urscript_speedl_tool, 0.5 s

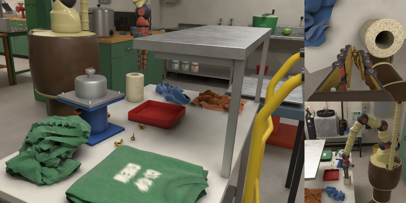R -49 311 1474, -1 100 -1, -71 -2 -70, 14. Camera 483, 1 33 94, 100 -3 0

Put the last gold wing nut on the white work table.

speedl(in_tool([-0.023, -0.076, 0.220, 0.00, 0.01, -0.31]), a=5)
rq_move(255)
